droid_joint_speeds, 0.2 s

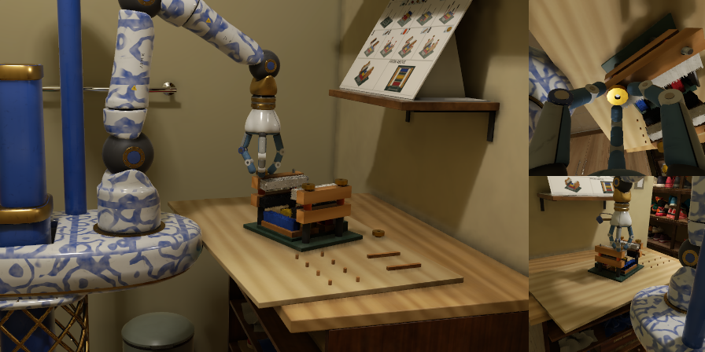R joints -10 -1 0 122 0 58 55, 382 56 164, 0 0 -100, 70 -71 0, 35, tips 0 -25 146, 21 13 146, -22 13 147. Torso joints 518. Base. Camera -7 -1385 445, 26 95 -20, 97 -26 3

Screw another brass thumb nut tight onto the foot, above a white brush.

[-0.01, 0.01, 0.00, -0.01, -0.03, 0.00, -2.17, 0.76, 0.000, 0.000, 0.000, 0.000, 0.000, 0.000, 0.000, 0.000, 0.000, 0.000, 0.000, 0.000, 0.00]
